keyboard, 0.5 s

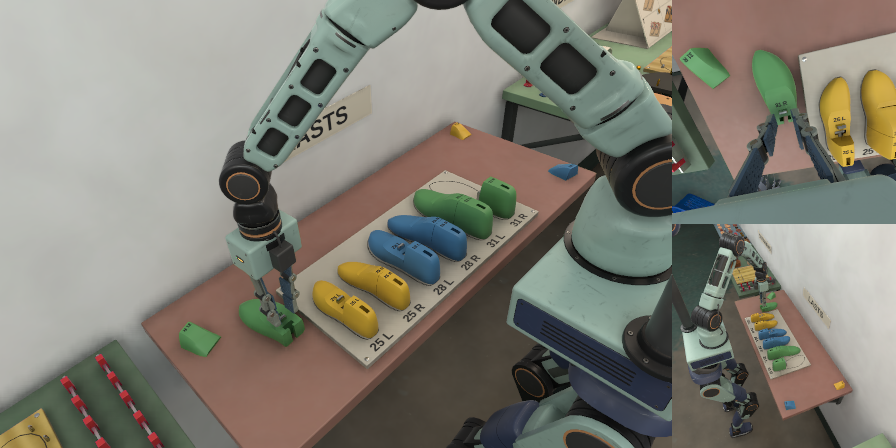R -158 650 563, 0 100 0, 69 0 72, 27. Base. Camera 724, -6 64 76, 100 10 0

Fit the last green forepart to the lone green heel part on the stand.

> f11 w1
